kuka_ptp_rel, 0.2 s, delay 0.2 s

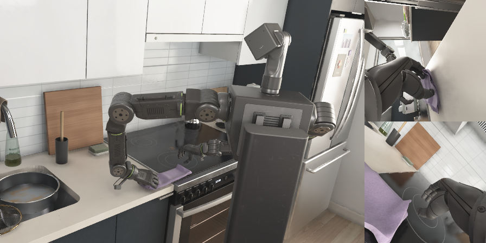R joints 46 -6 -89 63 -6 -23 58, 474 254 963, 29 35 -89, 50 74 45, 24, tips 13 21 104, 17 57 105, 3 57 105, -10 58 102, -23 59 92. L joints 23 86 -97 88 17 52 -39, 253 400 923, 68 -25 -69, 27 96 -9, 35, tips 11 -15 104, 17 -64 105, 3 -61 105, -11 -62 102, -23 -64 91. Torso joints 916. Camera -1170 345 1739, 94 -4 -33, 0 -99 11

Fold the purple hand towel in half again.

R: PTP_REL {A1 0.39, A2 -1.52, A3 0.80, A4 0.34, A5 5.04, A6 -7.76, A7 0.30}
R: GRIP(23.8)
L: GRIP(6.6)
L: SET_thumb({thumb_x 0.3, thumb_y -23.1, thumb_z -6.2})
L: SET_index({index_x -1.0, index_y 11.4, index_z -2.0})
L: SET_middle({middle_x 0.0, middle_y 6.6, middle_z -1.5})
L: SET_ring({ring_x 0.0, ring_y 2.0, ring_z 0.0})
L: SET_little({little_x 0.0, little_y 2.1, little_z 0.0})
